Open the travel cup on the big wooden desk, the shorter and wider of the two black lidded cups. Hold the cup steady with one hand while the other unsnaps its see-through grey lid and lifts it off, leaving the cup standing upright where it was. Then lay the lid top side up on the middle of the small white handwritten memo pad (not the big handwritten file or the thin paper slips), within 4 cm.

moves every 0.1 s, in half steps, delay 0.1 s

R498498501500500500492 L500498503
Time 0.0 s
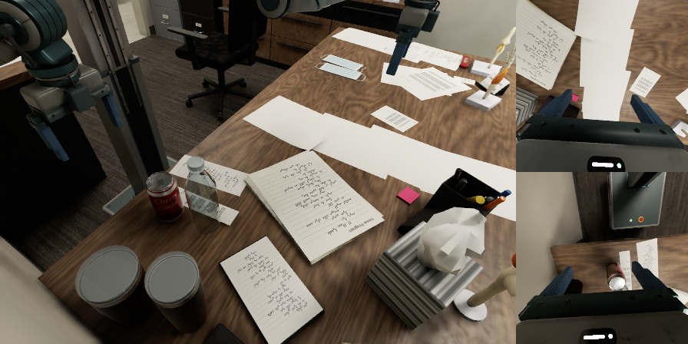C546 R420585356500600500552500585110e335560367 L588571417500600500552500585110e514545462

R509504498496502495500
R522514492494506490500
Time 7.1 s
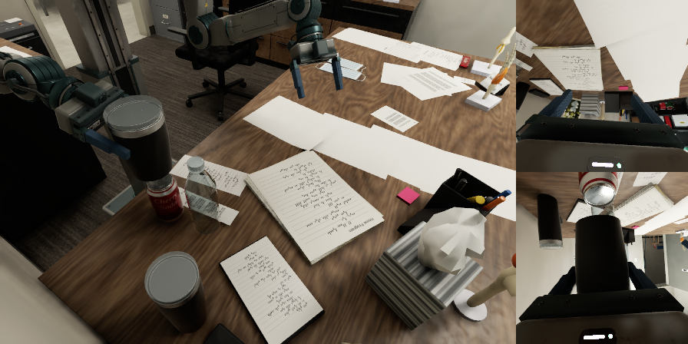C546 R451576350589535471531500595090e315551389 L543592417525576440593500538110e458579493

R527492603500458500500 L416512505461534488500
R530502611500454500500 L416510505461536491500
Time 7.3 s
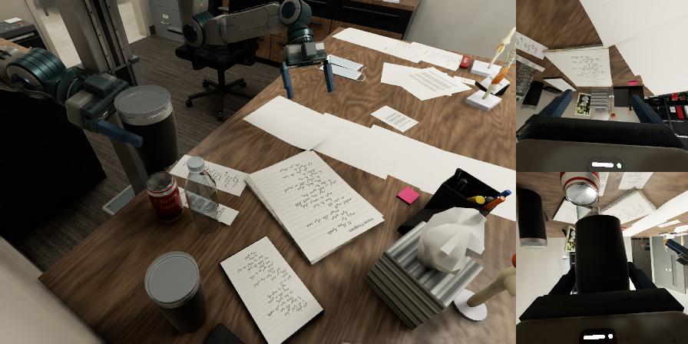C546 R453576358592535480521500598090e316552393 L537593417521569431596500529110e452580499

R535510617499450498500 L414510507460536492500
R539522621500448497500 L414512507461536494500
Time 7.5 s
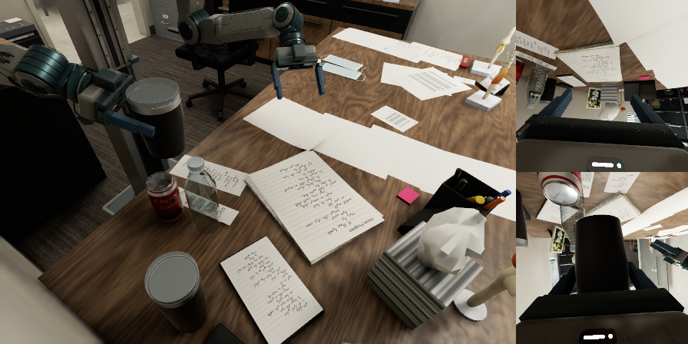C546 R456576366593536492509500600090e318555398 L530594418516561422598500520110e448580506

R545534622500446497500 L413514508461534497500
R547550618500446497500 L410514508459534498500
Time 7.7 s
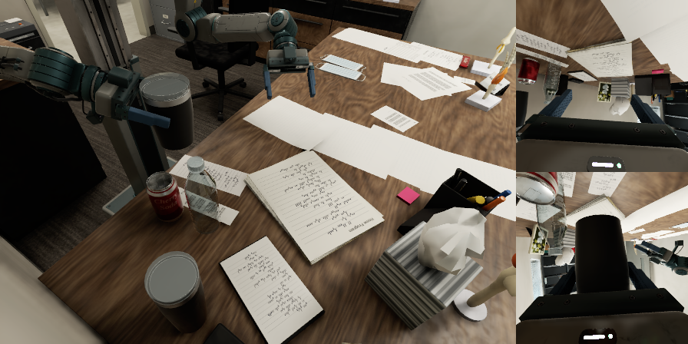C546 R459578375594535504495500600090e323558405 L523595418508552415600500510110e444580512

R549564611500446497500 L407514508459534501500
R548582601502446499500 L403514509460534502500
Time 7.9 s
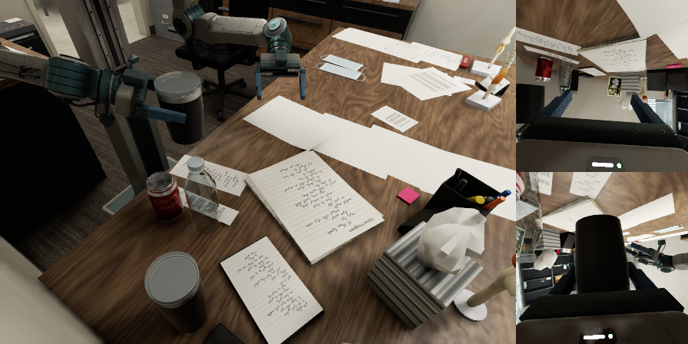C546 R463582385592535518481500598090e329562413 L516597419501542409600500501110e441579516

R549596592500446500500 L400516508460534502500
R548606585500448500500 L397520508461534504500
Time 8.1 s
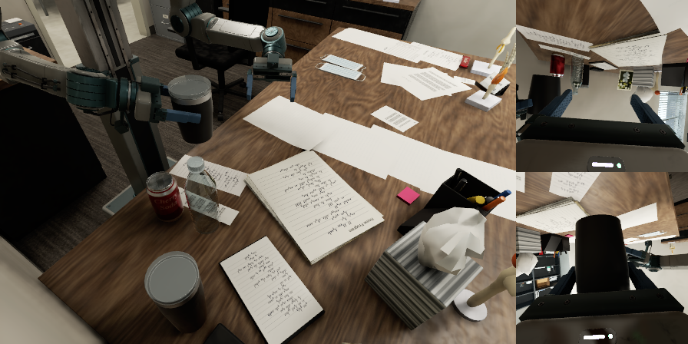C546 R467589392589534531467500594090e337566418 L509598419492532406600500491110e438578519

R546610576500452500500 L397520508461534507500
R540608566500458500500 L397522508465532508500
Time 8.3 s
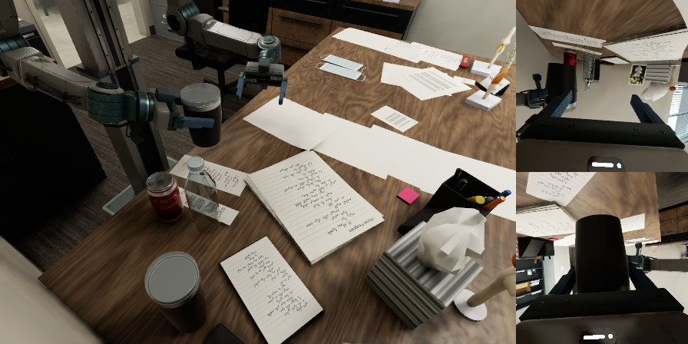C546 R470597399584534543454501589090e345569421 L501600420483522404598500482110e435578520

R532600554501464502500 L403520509468530509500
R523586540501472502500 L410520508474524506500
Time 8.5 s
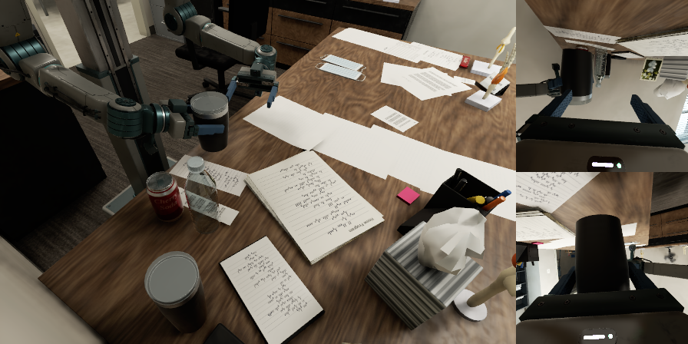C546 R474606404578534552444501583090e353572422 L493602421474512404596500474110e433577520

R514570530500480500500 L423518507478520505500
R507550518500486500500 L447512505485514504500
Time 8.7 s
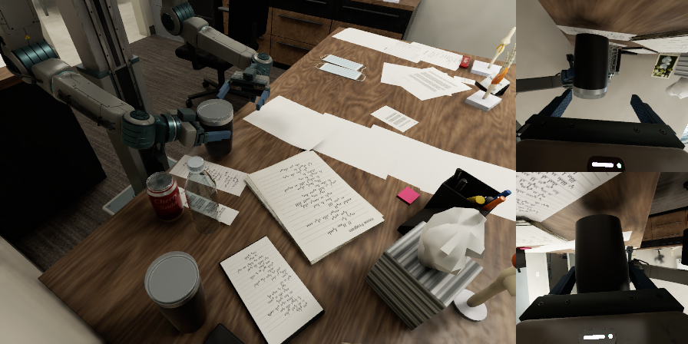C546 R475612407575534557439500579090e359574422 L488603421469506405595500468110e430577519

R501532510500490500500 L470504502
R501516504
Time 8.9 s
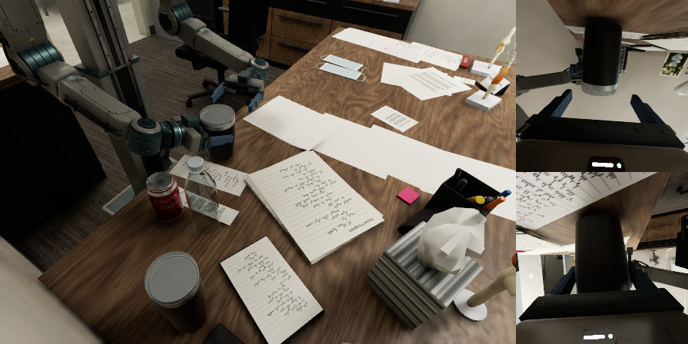C546 R476617408572534561435500576090e362575421 L482605422464500407593500464110e428577518

hold
R498500501 L498498501
